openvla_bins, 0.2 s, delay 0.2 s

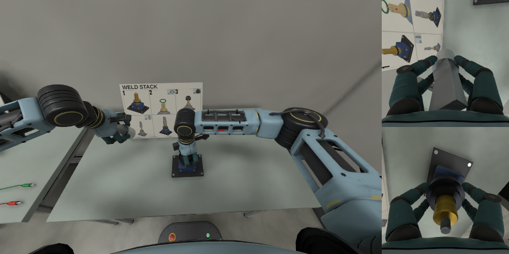R -15 130 562, 0 66 76, 37 70 -61, 57, tips 19 -36 131, 19 37 131, -19 38 131, -19 -38 131. L -259 13 483, 4 26 97, 10 96 -26, 29, tips 19 23 131, 19 -22 131, -19 -22 131, -19 23 131. Base. Camera 607, 0 -66 -76

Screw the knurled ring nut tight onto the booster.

128 128 128 128 181 190 93 128 128 128 128 128 128 128 128 128 128 128 127 128 128 128 128 128 128 32 128 128 128 128 128 128 128 128 128 128 128 128 128 128 128
